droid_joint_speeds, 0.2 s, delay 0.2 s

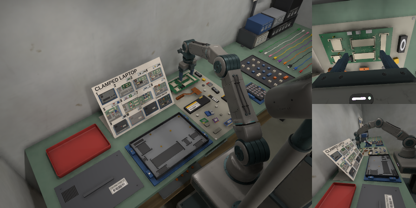R joints 20 51 9 62 -7 68 -15, 692 -173 60, 0 1 -100, 6 -100 -1, 84. Torso joints 440. Base. Camera -131 597 986, 58 -37 -73, -56 -83 -2

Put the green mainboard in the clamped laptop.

[0.00, 0.02, 0.00, 0.01, 0.00, -0.03, 0.00, 0.24, 0.000, 0.000, 0.000, 0.00]
